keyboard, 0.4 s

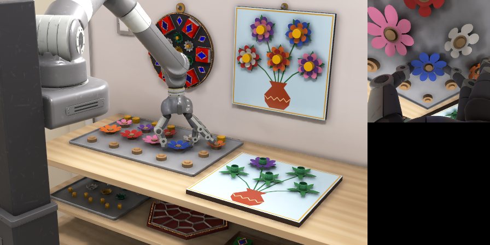R -16 696 1818, 4 100 -6, 98 -3 19, 71, tips 0 -49 176, 30 120 160, 0 45 178, -30 119 162. Base. Camera 1527, 0 32 95, 100 -1 0

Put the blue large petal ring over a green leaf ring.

> d3 r26 s2 x4 index 0 -3 2 ring 0 -1 2
